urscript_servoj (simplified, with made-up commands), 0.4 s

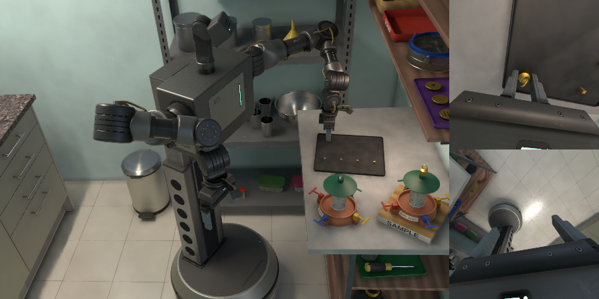R joints -19 131 26 130 -64 30 153, 376 -401 318, 0 0 -100, 0 -100 0, 110. L joints 93 70 -124 124 -63 -15 -18, 343 440 28, 0 0 -100, 39 -92 0, 25. Torso joints 783. Base. Camera 1011 -1126 1321, -49 61 -62, 81 57 -9
right: servoj([-0.3246, 2.2857, 0.4625, 2.2689, -1.1253, 0.5209, 2.6759])
right: rq_move(0)
left: servoj([1.6301, 1.2286, -2.1590, 2.1574, -1.1077, -0.2686, -0.3086])
left: rq_move(196)
set_torso([0.783])
set_base([0.000, 0.000, 0.0000])

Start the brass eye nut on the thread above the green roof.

right: servoj([-0.3237, 2.2845, 0.4617, 2.2695, -1.1259, 0.5204, 2.6752])
left: servoj([1.6577, 1.2316, -2.1472, 2.1763, -1.1419, -0.2502, -0.2775])
left: rq_move(255)
set_base([0.000, 0.000, 0.0001])
